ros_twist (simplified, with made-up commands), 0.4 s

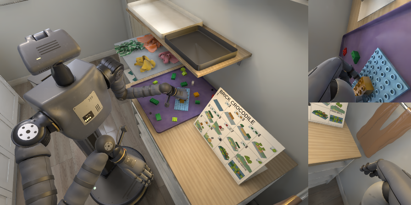R 417 -78 205, 0 0 -100, 99 15 0, 96, tips 15 -12 123, 21 106 124, 4 106 125, -13 107 122, -28 104 102. L 328 547 28, -16 45 -88, -93 -37 -3, 14, tips 12 -26 124, 15 -65 125, 6 -45 63, -10 -43 56, -22 -42 51. Base. Camera 676 -266 976, -40 54 -74, 85 53 -7

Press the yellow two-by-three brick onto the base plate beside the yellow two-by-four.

right_twist: {linear: {x: 0.000, y: 0.000, z: 0.000}, angular: {x: 0.00, y: 0.00, z: 0.00}}
right_gripper: {position: 0.096}
right_thumb: {thumb_x: 0.000, thumb_y: 0.000, thumb_z: 0.000}
right_index: {index_x: 0.000, index_y: 0.000, index_z: 0.000}
right_middle: {middle_x: 0.000, middle_y: 0.000, middle_z: 0.000}
right_ring: {ring_x: 0.000, ring_y: 0.000, ring_z: 0.000}
right_little: {little_x: 0.000, little_y: 0.000, little_z: 0.000}
left_twist: {linear: {x: 0.001, y: -0.001, z: 0.020}, angular: {x: -0.01, y: 0.01, z: -0.01}}
left_gripper: {position: 0.000}
left_thumb: {thumb_x: -0.005, thumb_y: 0.022, thumb_z: 0.017}
left_index: {index_x: -0.003, index_y: -0.020, index_z: 0.017}
left_middle: {middle_x: 0.000, middle_y: 0.000, middle_z: 0.000}
left_ring: {ring_x: 0.000, ring_y: 0.000, ring_z: 0.000}
left_little: {little_x: 0.000, little_y: 0.000, little_z: 0.000}
cmd_vel: {linear: {x: 0.000, y: 0.000}, angular: {z: 0.000}}
